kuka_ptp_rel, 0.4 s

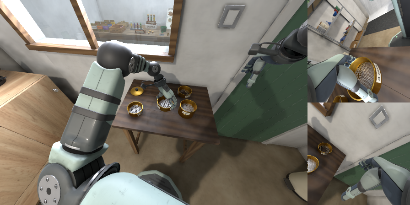R joints 161 13 33 88 43 -35 -18, 549 -157 330, 0 0 -100, 100 0 0, 81, tips 13 -10 103, 18 89 104, 3 90 105, -11 90 102. L joints 129 1 -13 79 -69 -44 -61, 497 122 104, 0 0 -100, 26 97 0, 81, tips 13 18 100, 18 -93 102, 3 -91 105, -11 -88 102. Torso joints 629. Camera 124 31 558, 59 26 -76, 40 -92 0

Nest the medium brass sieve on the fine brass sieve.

R: PTP_REL {A1 0.16, A2 0.05, A3 0.05, A4 0.19, A5 0.05, A6 0.04, A7 0.06}
L: PTP_REL {A1 -7.28, A2 -2.45, A3 14.41, A4 -18.45, A5 4.43, A6 -6.77, A7 13.77}
L: SET_thumb({thumb_x -0.9, thumb_y 0.7, thumb_z -0.6})
L: SET_middle({middle_x 0.2, middle_y 1.0, middle_z 0.1})
L: SET_ring({ring_x 0.4, ring_y 1.0, ring_z 0.0})
